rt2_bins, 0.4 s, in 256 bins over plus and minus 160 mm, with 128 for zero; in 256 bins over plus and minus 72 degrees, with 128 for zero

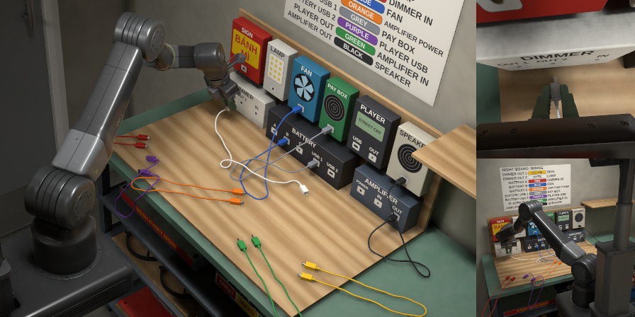R 774 268 67, 40 0 -91, 2 -100 0, 15. Base. Camera -457 -1138 1357, 53 58 -63, 77 -63 7

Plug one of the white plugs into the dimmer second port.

0 128 128 128 128 128 128 255 128 128 128
